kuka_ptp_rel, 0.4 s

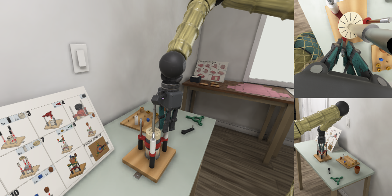R joints 115 37 38 110 -80 -50 32, 689 -208 141, 0 0 -100, 47 -88 0, 14. Torso joints 750. Base. Camera 769 244 423, 0 -94 -35, -100 -1 3

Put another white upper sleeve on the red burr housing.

PTP_REL {A1 0.08, A2 0.02, A3 0.03, A4 0.06, A5 0.00, A6 -0.04, A7 0.02}
GRIP(25.7)
